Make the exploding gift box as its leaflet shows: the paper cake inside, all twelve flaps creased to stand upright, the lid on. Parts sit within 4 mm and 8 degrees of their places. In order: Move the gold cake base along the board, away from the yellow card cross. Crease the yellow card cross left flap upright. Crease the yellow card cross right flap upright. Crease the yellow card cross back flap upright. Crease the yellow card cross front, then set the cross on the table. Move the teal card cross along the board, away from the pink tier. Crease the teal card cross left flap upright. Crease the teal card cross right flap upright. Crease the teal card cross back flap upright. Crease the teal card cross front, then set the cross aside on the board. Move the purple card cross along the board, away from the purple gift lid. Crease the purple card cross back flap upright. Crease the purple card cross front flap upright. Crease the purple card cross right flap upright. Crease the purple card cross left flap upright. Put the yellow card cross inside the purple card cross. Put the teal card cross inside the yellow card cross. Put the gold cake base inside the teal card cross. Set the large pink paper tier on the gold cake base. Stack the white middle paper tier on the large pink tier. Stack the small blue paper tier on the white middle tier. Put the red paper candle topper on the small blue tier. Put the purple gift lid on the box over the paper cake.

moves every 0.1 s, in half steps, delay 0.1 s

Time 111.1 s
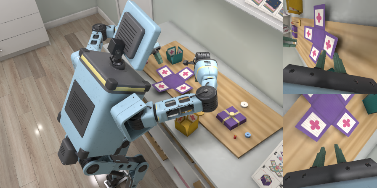C544 R561794578492593536500464593022e555745481 L506802625538571441462570560024e409755661

R536478517533430504483e493578534 L505538480
R533480515531434503500e487562553 L507524479
R531482514530440502500e485532568 L512508479
R520490509519458502500e485510552 L509504484
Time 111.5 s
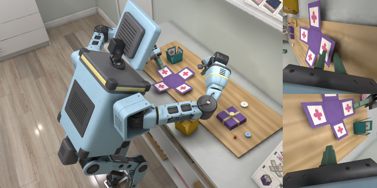C544 R569790581466582547459442571000e554762487 L508810621538571441462570560024e412757661

R507496503509482500500 L506504492500500500476
hold
hold
hold
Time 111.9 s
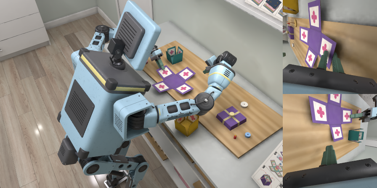C544 R572789582456577547448436556000e553763494 L509810619538571441462570560013e413757660

hold
hold
hold
L502486495
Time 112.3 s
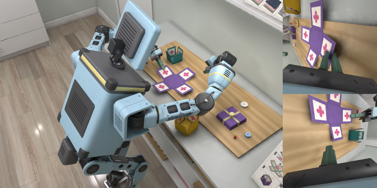C544 R572789582457577547448436556000e553763494 L509809619539570440463572559010e413758661

L508464486505502504500
L520456485512512508500
L534460489522526510500e571458488
L547474493528540511500e607460476
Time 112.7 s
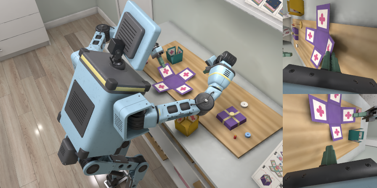C544 R572789582457577547448436556000e553763494 L511802617536571439464570561003e416755660

R501506503 L558484498533552510500e627464461
R494530508 L561490497529562509500e637476446
R487556514 L561494497523564504500e628486435
R484574515 L555498494513560501500e616496429
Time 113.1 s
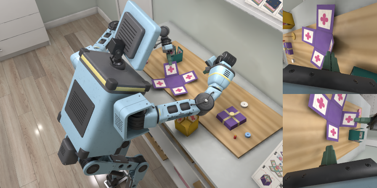C544 R571791583457577547448436556000e552764494 L523798616509584447487554583000e442748652

R486568516 L546502495506552501500e593502430
R491542511 L526502496502532501500
hold
R500500500500500500500
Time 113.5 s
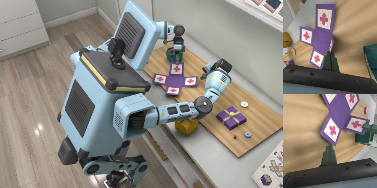C544 R568804585457577547448436556000e551771495 L532797615489587451518550585000e461748639

hold
R500502500 L499502502501500498500
R497516501 L492498503498500486500
R494532499 L487492505496500476500
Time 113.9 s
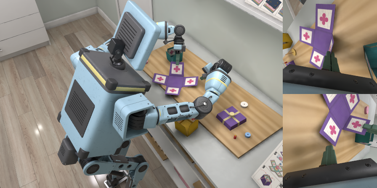C544 R568805585457577547448436556000e551771495 L532797615490587451519550585000e461748639

R492540499 L489494504496498480500
R492538499 L497500503499500493500
R477522503 L500502500
R459502508 L503502499501500503500
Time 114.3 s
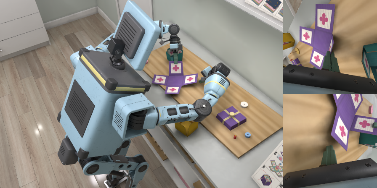C544 R567812585457577547448436556000e550775494 L530796616500586449525550583000e454749645

R456474511 L507508499503500512500
R463450509 L514512498505500522500
R461444509 L513510495505500518500
R451454511
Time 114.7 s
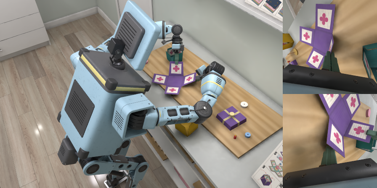C544 R559807587457577547448436557000e551776492 L532797615492586450520551584000e460748641

R439466514
R433478516
R433494516
R436510515
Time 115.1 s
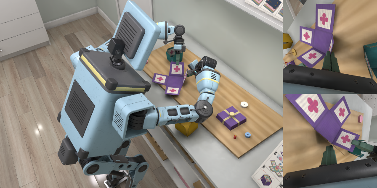C544 R546799590457577547448436557000e551774491 L532797615489586451519550584000e462749639

R439528514
R446542513
R460554510
R477558507
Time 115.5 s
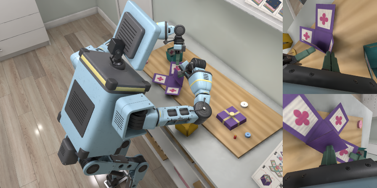C544 R533804593457577547448436557000e550778492 L532797615489586451519550584000e462749639

R490540502
hold
hold
hold
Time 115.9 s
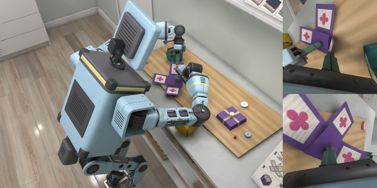C544 R530811594457577548448436556000e548782492 L532797615489586451519550584000e461748639

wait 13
R497504501
R485474504
R471438506
R464414508
R472414505
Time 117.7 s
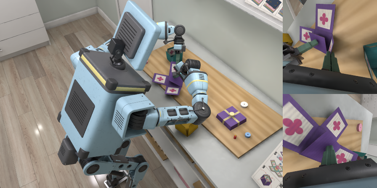C544 R526803595457577547448436557000e549780494 L532797615489586451519550584000e461749639

R498442499
R527470495
R539492491
R539506491
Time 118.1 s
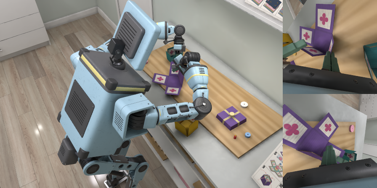C544 R527792595457577547448436557000e550773496 L532797615489586451519550584000e462749639

R539508491
R539504491
R542500490
R539500491
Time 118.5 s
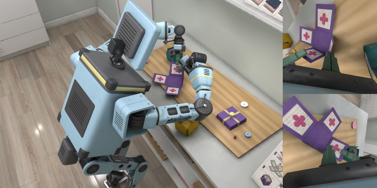C544 R536793593457577547448436556000e551773494 L532797615489586451519550584000e462749639

R525500494
R507498499
R496482500
R489468495 L497502501503494499500
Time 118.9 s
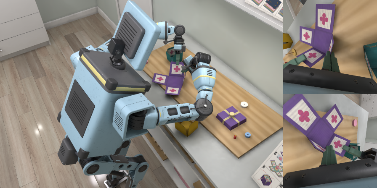C544 R540792592457577547448436556000e551772493 L532797615489586451519550584000e461749639

R481472478500506500500 L482502501503472499500
R474486460500510500500 L463500503502448501500e415484562
R467498443499514502500 L448500498500432500500
R463504432499518502500 L443500494500426500500
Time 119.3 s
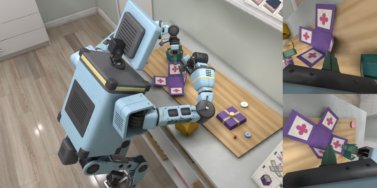C544 R535787586459577549451436559000e553771488 L527797615502587451497549587000e453747646

R462510430500518500500e507508417 L444500488498426499500e391478547
R464508433500516500500 L450500479498428499500e407466530
R466508434499516502500 L454500475500430500500e424462518
R468508439499514502500 L462500472500434500500e443464509
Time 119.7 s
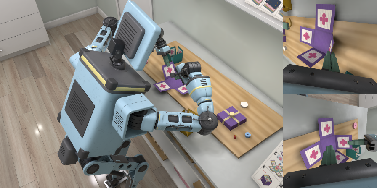C544 R527789571466577554459436565000e554773471 L516797612528587459452549573000e430742656

R470508445500514500500 L468500468497440501500
R473510448500512500500 L475502467497446501500
R476514452500512500500 L477502468498446499500
R479530460499510502500 L480502467500446500500
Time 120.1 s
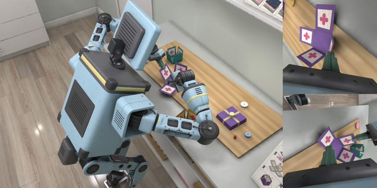C544 R521790559472577558466436569000e553773458 L509797605543587475426550545000e421735657

R480548467499508502500 L481502465499446502500e524502496
R488556477 L487502475497458501500e522516499
R496558489500502500500 L496502489498478499500e510512502
R499546497
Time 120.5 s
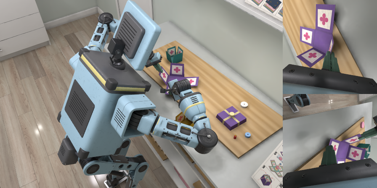C544 R518800553475577559470436571000e550777448 L506797599549587490415550518000e424734656

hold
R500504500
hold
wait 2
R506514507 L500498504492500503500
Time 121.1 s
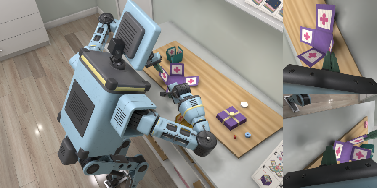C544 R518805553475577559470436571000e548779447 L506797599549587490415550518000e425734656

R510530511 L502494510485500504500
R511536514 L502494514480500504500
R510532516 L501494512480500504500
R513520530 L501498507
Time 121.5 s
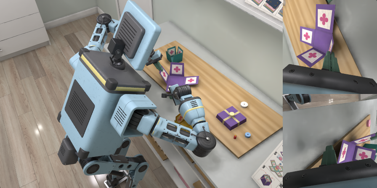C544 R520811555475577559470436571000e548782448 L506796601547586480414550512000e421736658

R511502543
R510472540 L500504496507500499500
R514448546 L500508491514500498500
R512446551 L498508490519500497500
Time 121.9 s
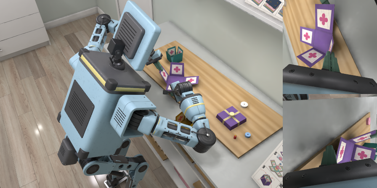C544 R522808562475577558470436571000e549783454 L506796601547586482414550512000e420737658

R511454553e516480558 L497508488517502497500
R513466559e513480563 L498506490510502498500
R514478566
R515494568 L499502497
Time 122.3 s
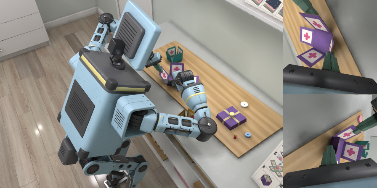C544 R524800574475577559470436571000e552779467 L506797599549587491415550518000e425735657

R514508566
R514524561
R513540554
R510554540
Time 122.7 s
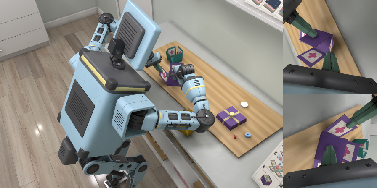C544 R527803588475577559470436571000e552779480 L506797599549587491415550517000e425735657

R506558525
R502538510
R501514503
hold
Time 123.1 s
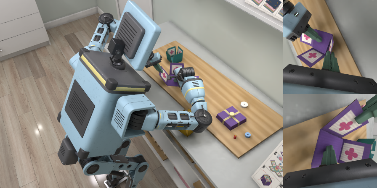C544 R528811592475577559470436571000e550784484 L506797599549587491415550517000e425735657

hold
L500500500499502502524
hold
L500500500500500500500
hold
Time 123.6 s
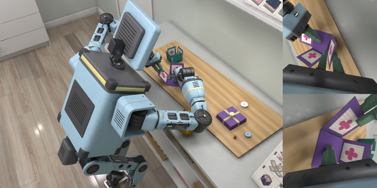C544 R528811592475577559470436571000e550784484 L506797599549587490415550518024e425735657

hold
hold
L497492503
L489476504
L492468512506514496500e476484500
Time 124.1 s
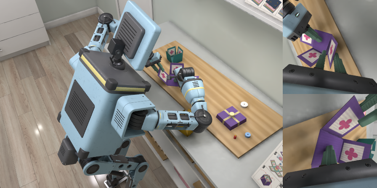C544 R528811592475577559470436571000e550784484 L505796599549587490415550517025e424735657

L506470520521536488500e472486503
L521474527533554480503e474494504
L528478530538562475500e474500504
L532482532540566474504
